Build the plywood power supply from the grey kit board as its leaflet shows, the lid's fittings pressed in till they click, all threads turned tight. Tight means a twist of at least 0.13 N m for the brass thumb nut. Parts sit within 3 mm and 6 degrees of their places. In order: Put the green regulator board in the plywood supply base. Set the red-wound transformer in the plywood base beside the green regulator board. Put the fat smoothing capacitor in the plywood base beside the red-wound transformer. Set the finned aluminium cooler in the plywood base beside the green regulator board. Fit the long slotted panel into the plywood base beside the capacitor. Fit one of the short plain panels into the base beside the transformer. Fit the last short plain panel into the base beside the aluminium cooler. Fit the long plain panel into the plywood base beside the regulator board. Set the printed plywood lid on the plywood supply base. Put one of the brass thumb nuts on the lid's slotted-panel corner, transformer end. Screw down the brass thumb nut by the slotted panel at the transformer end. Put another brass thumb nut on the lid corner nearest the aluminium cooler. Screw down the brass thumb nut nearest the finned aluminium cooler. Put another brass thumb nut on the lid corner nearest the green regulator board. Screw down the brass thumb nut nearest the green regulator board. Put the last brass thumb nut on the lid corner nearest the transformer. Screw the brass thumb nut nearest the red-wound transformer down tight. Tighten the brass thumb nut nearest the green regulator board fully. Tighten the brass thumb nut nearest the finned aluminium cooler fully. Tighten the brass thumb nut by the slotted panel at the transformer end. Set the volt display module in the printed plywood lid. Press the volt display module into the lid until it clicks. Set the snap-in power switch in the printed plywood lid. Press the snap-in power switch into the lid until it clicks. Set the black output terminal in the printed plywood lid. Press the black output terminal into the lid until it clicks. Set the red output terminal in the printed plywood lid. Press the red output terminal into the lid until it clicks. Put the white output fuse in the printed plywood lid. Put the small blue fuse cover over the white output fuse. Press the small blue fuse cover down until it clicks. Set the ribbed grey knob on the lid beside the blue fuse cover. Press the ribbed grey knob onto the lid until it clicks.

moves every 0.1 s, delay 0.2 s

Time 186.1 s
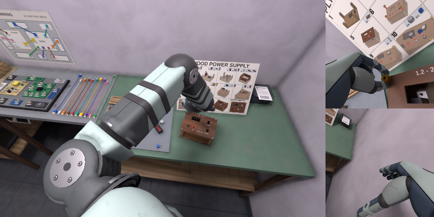C552 R631554207500600500568500573081t513490603i518589604m503590605r489590602e559502209 L532667380499600504519504402001t504471604i523452606m506462559r491465552e509563328 E543552

Lt506506500i495494500
Lt511506500i490494500
Lt512505500i489496500
Lt508499500i493502500
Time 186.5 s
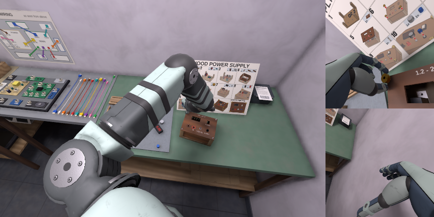C552 R631554207500600500568500573081t513490603i518589604m503590605r489590602e559502209 L532667380499600504519504402007t505475604i522448606m506462559r491465552e509563328 E543552

Lt504492498i498509498
Lt501486497i501514497
Lt498487497i502513496
hold
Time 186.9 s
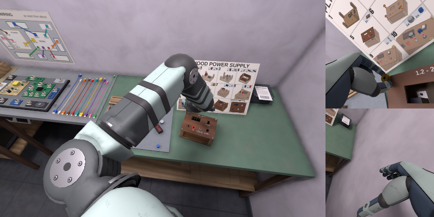C552 R631554207500600500568500573081t513490603i518589604m503590605r489590602e559502209 L532667380499600504519504402007t515475604i514449605m506462559r491465552e509563328 E543552

Lt498488497i502512496
Lt498488497i502513496
Lt498487497i503513496
hold
Lt499486497i502514496
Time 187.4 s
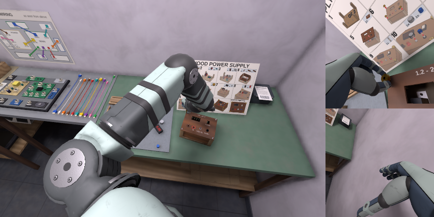C552 R631554207500600500568500573081t513490603i518589604m503590605r489590602e559502209 L532667380499600504519504402005t512474604i515449606m506462559r491465552e509563328 E543552

Lt500486497
Lt501486497i499514495
Lt496497499i502503499
Lt495500499i503501499
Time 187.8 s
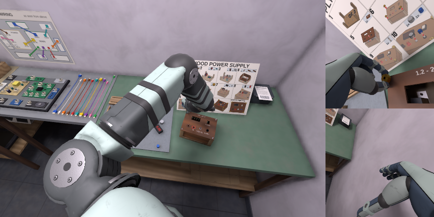C552 R631554207500600500568500573081t513490603i518589604m503590605r489590602e559502209 L532667380499600504519504402002t507472605i521451606m506462559r491465552e509563328 E543552

Lt495501500i505499500
Lt498503500i502498500
L499500499t503506500i497495500
Lt510506500i491494500
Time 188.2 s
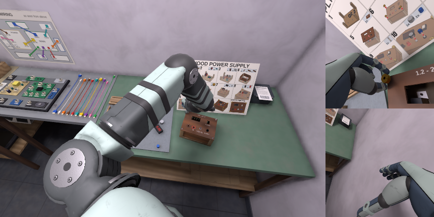C552 R631554207500600500568500573081t513490603i518589604m503590605r489590602e559502209 L532667380499600504519504402002t502472604i525452606m506462559r491465552e509563328 E543552

Lt512505500i488495500
Lt510501500i491499500
Lt505495499i495506499
Lt502488498i500512497
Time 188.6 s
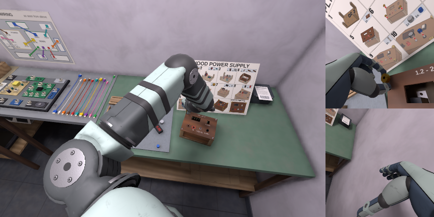C552 R631554207500600500568500573081t513490603i518589604m503590605r489590602e559502209 L532667380499600504519504402011t511478604i516445606m506462559r491465552e509563328 E543552

Lt501486497i502514496
Lt498488497i502513496
hold
Lt498488497i503513496
Lt498488497
Lt498487497i504513496
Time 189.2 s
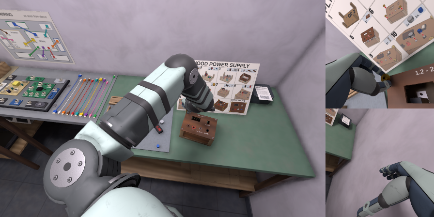C552 R631554207500600500568500573081t513490603i518589604m503590605r489590602e559502209 L532667380499600504519504402005t513474604i513449606m506462559r491465552e509563328 E543552

Lt498486497
Li502514496
Lt500486497i500514496
Li499514495
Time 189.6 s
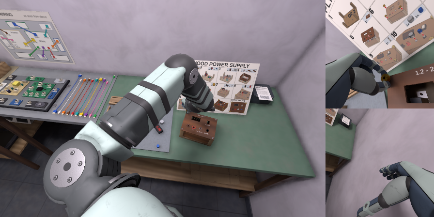C552 R631554207500600500568500573081t513490603i518589604m503590605r489590602e559502209 L532667380499600504519504402004t510473605i518450606m506462559r491465552e509563328 E543552

Lt496499500i502502499
Lt495502500i504499499
Lt496503500i503498500
Lt501505500i499496500
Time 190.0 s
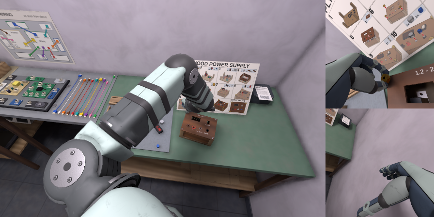C552 R631554207500600500568500573081t513490603i518589604m503590605r489590602e559502209 L532667380499600504519504402000t505470604i523452606m506462559r491465552e509563328 E543552

Lt507506500i493494500
Lt512506500i489494500
Lt511503500i490497500
Lt507498499i494503499
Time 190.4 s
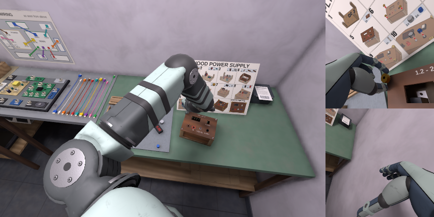C552 R631554207500600500568500573081t513490603i518589604m503590605r489590602e559502209 L532668380499600504519504402007t504475605i523448606m506462559r491465552e509563328 E543552

Lt503491498i499510498
Lt501486497i501514497
Lt498488497i502513497
Li502513496
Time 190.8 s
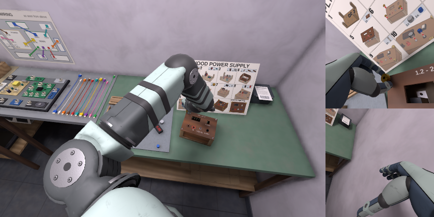C552 R631554207500600500568500573081t513490603i518589604m503590605r489590602e559502209 L532667380499600504519504402008t514475604i513448605m506462559r491465552e509563328 E543552

Lt498488497
Lt498488497i503513496
Lt498487497
Lt498486497i503513496
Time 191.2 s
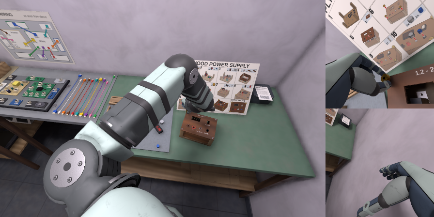C552 R631554207500600500568500573081t513490603i518589604m503590605r489590602e559502209 L532667380499600504519504402005t513474604i514449606m506462559r491465552e509563328 E543552

Li502514496
Lt500486497
Lt501486497i499514495
Lt496498500i502503499
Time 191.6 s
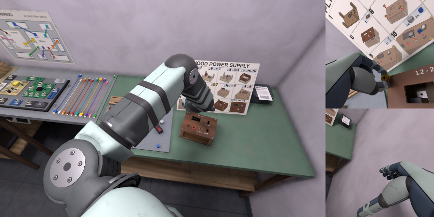C552 R631554207500600500568500573081t513490603i518589604m503590605r489590602e559502209 L532667380499600504519504402004t509473605i519450606m506462559r491465552e509563328 E543552

Lt495500499i504500499
Lt495501499i505499499
Lt498504500i501497500
Lt505506500i496495500
